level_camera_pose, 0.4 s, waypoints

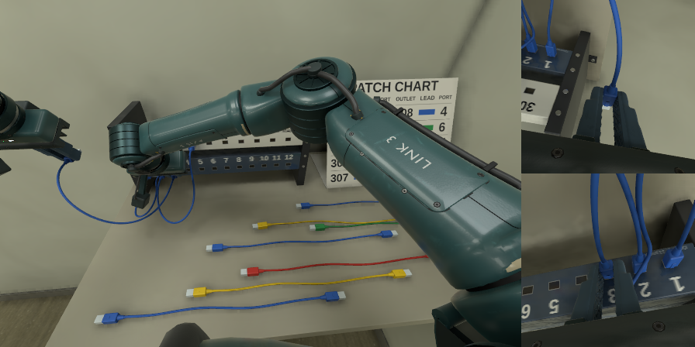R -226 350 438, -6 78 63, -99 0 -10, 13. L -392 246 367, -4 85 53, -100 0 -7, 13. Base. Head -17 39. Camera 445, 0 63 78, 100 0 0
R444588359494578563401500490013 L402562342496585553400500493013 B500500500 E500500

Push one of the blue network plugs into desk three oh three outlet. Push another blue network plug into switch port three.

R443588362493577564401500490007 L402562342496585553400500493007
